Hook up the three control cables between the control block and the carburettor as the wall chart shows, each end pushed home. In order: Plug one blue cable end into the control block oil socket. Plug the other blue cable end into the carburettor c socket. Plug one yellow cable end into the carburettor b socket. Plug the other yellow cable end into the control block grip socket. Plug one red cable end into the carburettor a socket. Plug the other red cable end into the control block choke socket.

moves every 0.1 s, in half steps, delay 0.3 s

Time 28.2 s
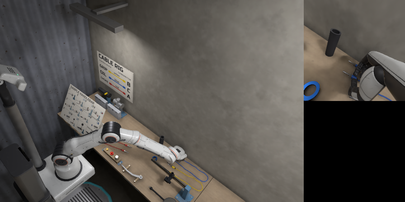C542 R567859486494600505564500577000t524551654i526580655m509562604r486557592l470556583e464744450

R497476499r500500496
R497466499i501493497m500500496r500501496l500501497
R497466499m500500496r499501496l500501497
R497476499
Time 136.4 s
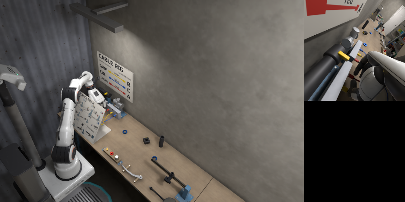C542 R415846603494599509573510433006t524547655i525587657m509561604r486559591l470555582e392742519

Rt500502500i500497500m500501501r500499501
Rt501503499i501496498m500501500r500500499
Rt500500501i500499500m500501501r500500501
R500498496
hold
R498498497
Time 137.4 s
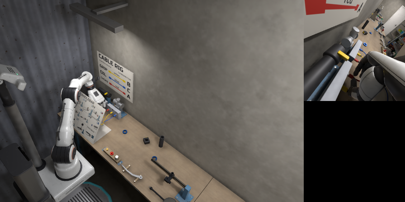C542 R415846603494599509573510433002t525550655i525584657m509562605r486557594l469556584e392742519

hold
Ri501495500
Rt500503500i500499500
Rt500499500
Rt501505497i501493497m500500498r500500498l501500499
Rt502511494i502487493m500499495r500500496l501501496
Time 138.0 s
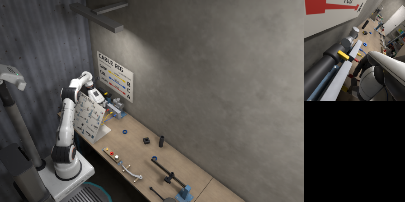C542 R415846603494599509573510433000t524554655i526580657m509562605r486557594l469556584e392742519

Rt501510494i501489494r500500496
R503496501t501512494i502488494m500500495r500500496l501501496
R508496505t501510495i502490495m500500495r500500496l501501497
R511496510r500501496l501501497
R516498514t503512494i503487493m500500496r500501496l500501497
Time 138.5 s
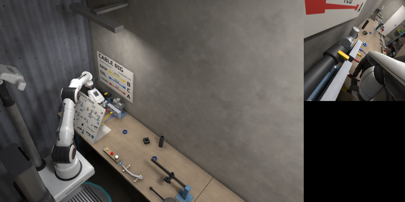C542 R415846603494599508573510433000t524554654i526579657m509561601r486557590l470557581e392742519

R517498515t503514493i503486492m500500496r500501496l500501497
R518496517i503485491m500500496r500501496l500501497
R520498520t505515492m500501497l500501497
R521498522i503483490m500502498r499502498
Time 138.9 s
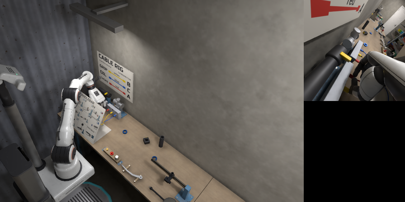C542 R416846604494599508573510433000t523555655i526579657m509562595r486558585l470558577e392744520

R519496519t508516491
Rt507517491i501482489
R509496506t507518490
R505496504i498481489r500501499
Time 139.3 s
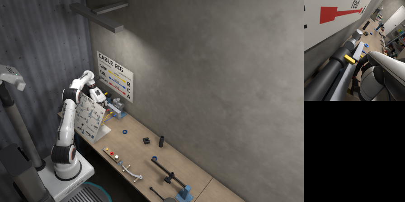C542 R418846606494599508573510432000t520554655i529580657m509563591r486559581l469559573e393746522

R500496500t505519489i497481488
R495496492
R487498484t506520488i500480487m500500499
R483498478
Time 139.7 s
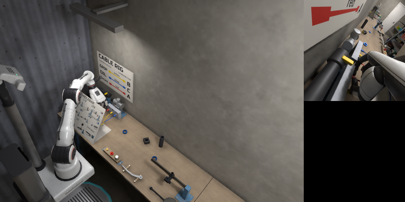C542 R418846606495599510571511430000t522554655i532580658m509563591r486560581l469559573e393746521

R484498479
hold
Rt499521488i504480487m500501499r500501498l500500499
hold
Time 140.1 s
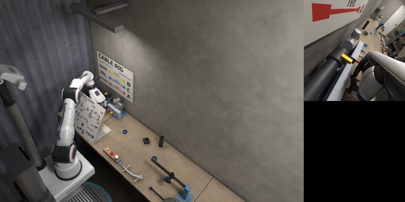C542 R417846604494599509573510433000t527553655i526579657m509563590r486560581l469559573e392743520

R493498490
Rt499511495i502489494r499500500
Rt500499500i500499500m500499501r500500501l500500501
Ri500501500
Rt500498500i499502500
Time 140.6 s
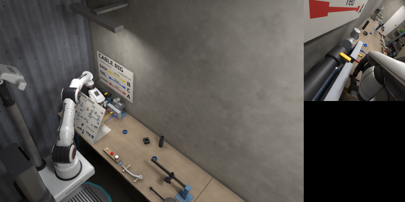C542 R416846604494599509574510433000t527554655i527579657m509564589r486561579l469559572e392743519

Rt500498500i499503500
Rt500497500i499503500
Rt499496500i499506500m500499505r500497504l501498503
Rt498497499i499504499m500498510r500499505l501499505
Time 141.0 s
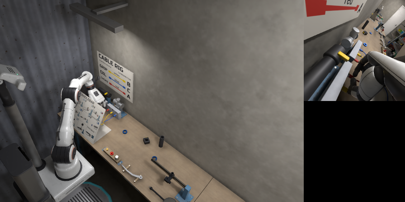C542 R415846603494599509573510433000t527552655i526580657m509563590r486561580l468559573e392742519

Ri500502499m500498510r500499505l501498507
Rm500500504r500496505
Rm500500503r500497506
Rm500500503r500498505l501500502
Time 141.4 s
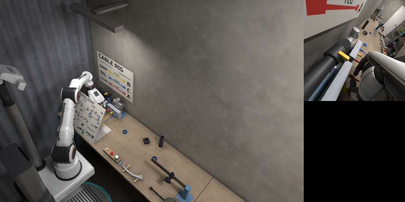C542 R415846603494599508573510433005t526548655i525586657m509562595r486559584l469558576e392742519

Rm500500503l501500502
Rm500500503r500501502l500500502
Rm500501503r500501502l500500502
Rt500501500i500499500l501499502
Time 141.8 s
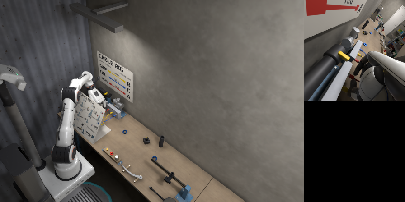C542 R415846603494599509573510433005t525547654i525586656m509561602r486556591l469557581e392742519

Rt500505498i501495498m500501499r500501499l501499500
Rt500501500i500499500m500500501r500500501l501499501
Rt500505498i500496498m500500498r500500498l500500499
R500498496t499499501i499501501m500500501r500500501l500500501
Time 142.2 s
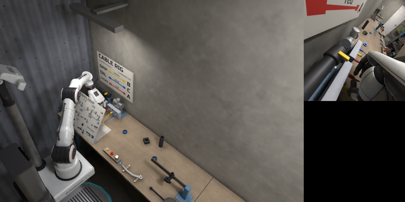C542 R415846603494599509573510433005t525548654i525586656m509562605r486557593l470556584e392742519

R496498493t500501500i500498500m500500499r500500499l500500499
Rt500498501i500501501m500500502r500500501l500500501
R497496495
Rt500499501
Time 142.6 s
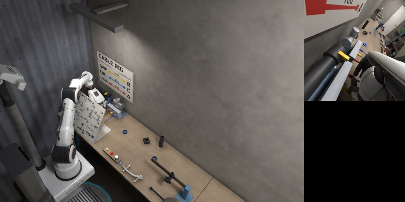C542 R415847603494599508573510433000t525551653i526583656m509562604r486557593l470556584e392742519

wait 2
Rt500505500i500496500
hold
Ri500495500
Rt500503500i501495500
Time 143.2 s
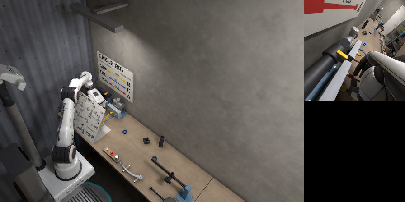C542 R415846602494599509573510433002t525550655i526584656m509562605r486557593l469556584e391742519

Rt500498500i501495500
Rt500502498i500497498m499500500
Rt501509495i501492495m500500496r500501497l501500497
Rt502516492i503487491m500499495r500500496l501501496
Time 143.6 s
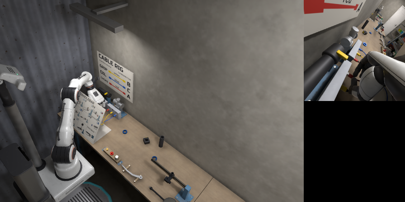C542 R415846602494599508573510433000t525554655i526579657m509562605r486557593l469556584e391742519

R504498502t503518490i504484490m500500495r500500496
R510498508t503519490i504483489m500500495r500500496l501501496
R513498513t503521489i504481488m500500495r500500496
R518496517m500500496r500501496l501501497
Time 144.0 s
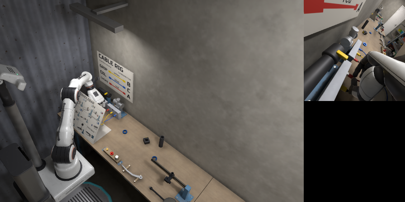C542 R415846602494599508573510433000t524554654i526579657m509561602r486557591l470556582e391742519

R519496519m500500496r499501496l500501497
R523496521t504519489m500500496r499501496l500501497
R526496526m500500496r499501496l500501497
R528496529m500501497r500501497l500501497
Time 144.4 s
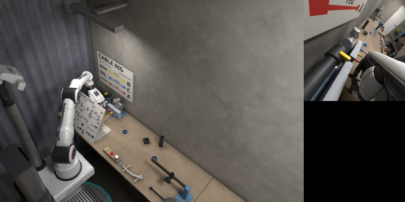C542 R416847604494599508573510433000t523555654i526579657m509561596r486557586l470557578e392744520

R525496524
R522496519m500502498r500502498
R514496510
R504494500
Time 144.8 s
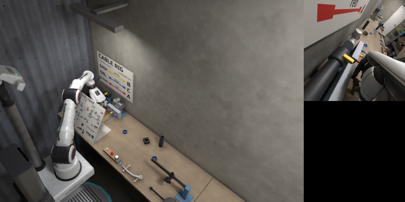C542 R417847606493599508573510432000t517556654i526581658m509562591r486558581l469559574e393746522

R496494491
R490496485
R485496481
R482496476
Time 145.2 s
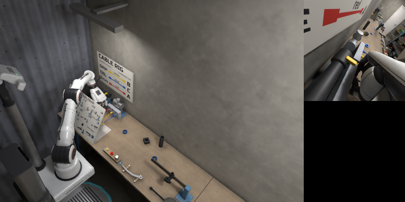C542 R419847607494599509573510432000t521554655i526580657m509564589r486560580l469559573e393746521

R482498476
hold
Rt500521488r499501499
hold
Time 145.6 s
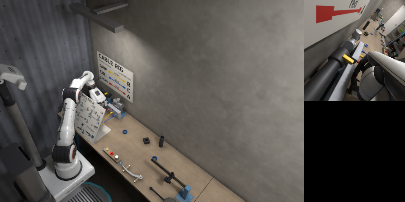C542 R417846605494599509574510433000t526554655i527579657m509564589r486560580l469559573e392743520

R493498490
Rt499515492i502486492
Rt500504498i501496498
Rt500499500i500501500
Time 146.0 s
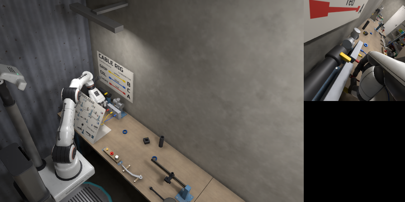C542 R416846604494599509574510433000t526554655i527579657m509564589r485561579l469559572e392743519

Rt500499500
Rt500498500i500502500
Rt500497500i500503500
Rt499494500i499507500m500499503r500499502l500499502
Rt499496499i499505499m500499508r500498506l501497504
